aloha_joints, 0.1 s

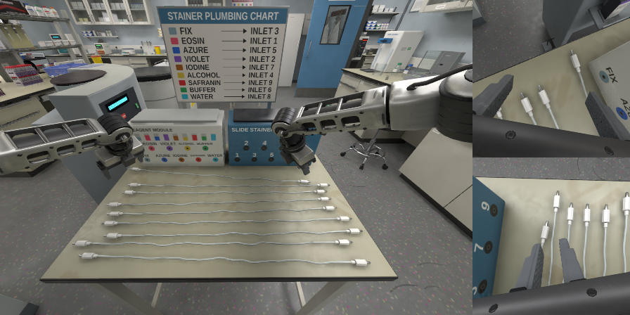R joints 107 21 -127 79 -92 82 -51, 544 -228 100, 14 -48 -87, -95 -30 1, 23. L joints 87 51 -97 84 -121 80 -89, 562 391 91, 29 40 -87, 81 -59 0, 100. Torso joints 426. Base. Head 0 37. Camera 127 0 463, 80 0 -60, 0 -100 0
[1.526, 0.898, -1.691, 1.460, -2.109, 1.402, -1.550, 0.91, 1.861, 0.361, -2.212, 1.387, -1.612, 1.429, -0.898, 0.21, 0.426, 0.000, 0.000, 0.000, -0.001, 0.649]

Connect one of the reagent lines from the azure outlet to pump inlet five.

[1.489, 0.821, -1.692, 1.291, -2.105, 1.372, -1.536, 0.91, 1.781, 0.302, -2.208, 1.203, -1.571, 1.455, -0.867, 0.21, 0.426, 0.000, 0.000, 0.000, 0.000, 0.649]
